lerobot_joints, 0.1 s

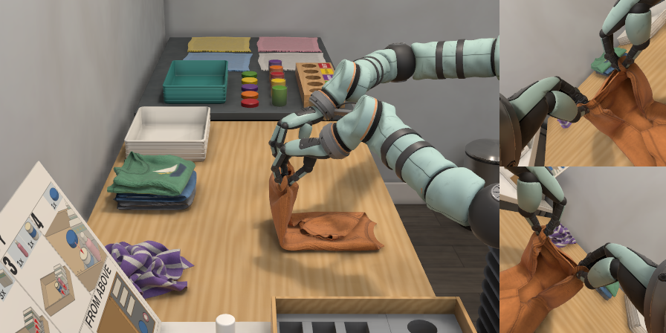R joints 80 47 -60 97 60 -69 81, 638 -53 144, 23 19 -95, 93 23 27, 0, tips 12 42 100, 18 47 104, 4 48 104. L joints 74 43 -51 97 58 -76 80, 637 54 144, 24 -18 -95, -94 20 -27, 0, tips 10 -40 101, 18 -45 105, 4 -49 105. Torso joints 189. Base. Camera 709 1187 662, 0 -92 -40, -100 0 0
{"right_j1.pos": 79.8, "right_j2.pos": 46.7, "right_j3.pos": -59.6, "right_j4.pos": 97.1, "right_j5.pos": 59.6, "right_j6.pos": -68.7, "right_j7.pos": 81.0, "right_grip.pos": 0, "right_thumb_x.pos": 11.9, "right_thumb_y.pos": 41.6, "right_thumb_z.pos": 100.0, "right_index_x.pos": 18.0, "right_index_y.pos": 47.5, "right_index_z.pos": 103.9, "right_middle_x.pos": 4.3, "right_middle_y.pos": 48.1, "right_middle_z.pos": 104.4, "left_j1.pos": 74.4, "left_j2.pos": 42.7, "left_j3.pos": -51.4, "left_j4.pos": 97.4, "left_j5.pos": 58.0, "left_j6.pos": -76.2, "left_j7.pos": 80.3, "left_grip.pos": 0, "left_thumb_x.pos": 10.2, "left_thumb_y.pos": -39.6, "left_thumb_z.pos": 101.2, "left_index_x.pos": 17.7, "left_index_y.pos": -44.8, "left_index_z.pos": 104.6, "left_middle_x.pos": 4.0, "left_middle_y.pos": -48.7, "left_middle_z.pos": 105.5, "t1.pos": 189.5, "forward.pos": 0.0, "left.pos": 0.0, "turn_left.pos": 0.0}

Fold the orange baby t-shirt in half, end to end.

{"right_j1.pos": 78.5, "right_j2.pos": 48.2, "right_j3.pos": -58.9, "right_j4.pos": 101.6, "right_j5.pos": 57.7, "right_j6.pos": -70.1, "right_j7.pos": 84.2, "right_grip.pos": 0, "right_thumb_x.pos": 17.2, "right_thumb_y.pos": 62.0, "right_thumb_z.pos": 87.3, "right_index_x.pos": 16.5, "right_index_y.pos": 29.3, "right_index_z.pos": 94.5, "right_middle_x.pos": 4.4, "right_middle_y.pos": 38.2, "right_middle_z.pos": 99.3, "left_j1.pos": 73.1, "left_j2.pos": 44.1, "left_j3.pos": -50.8, "left_j4.pos": 101.7, "left_j5.pos": 56.9, "left_j6.pos": -77.1, "left_j7.pos": 82.2, "left_grip.pos": 0, "left_thumb_x.pos": 16.9, "left_thumb_y.pos": -64.5, "left_thumb_z.pos": 86.1, "left_index_x.pos": 15.8, "left_index_y.pos": -25.2, "left_index_z.pos": 94.1, "left_middle_x.pos": 4.2, "left_middle_y.pos": -35.7, "left_middle_z.pos": 98.5, "t1.pos": 189.4, "forward.pos": -0.2, "left.pos": 0.2, "turn_left.pos": 0.0}
